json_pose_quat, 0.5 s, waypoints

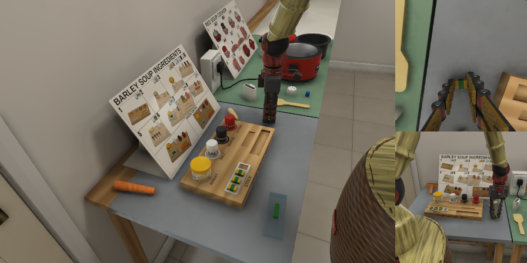R 416 -398 24, -1 1 -100, -16 99 1, 23. Camera 343 437 618, 32 -72 -62, -94 -34 -9
{"arm": {"position": [0.416, -0.398, 0.024], "rotation": [0.003, 0.080, -0.997, -0.005], "gripper": 0.023}}

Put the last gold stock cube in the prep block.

{"arm": {"position": [0.419, -0.369, 0.071], "rotation": [0.004, 0.162, -0.984, 0.078], "gripper": 0.013}}
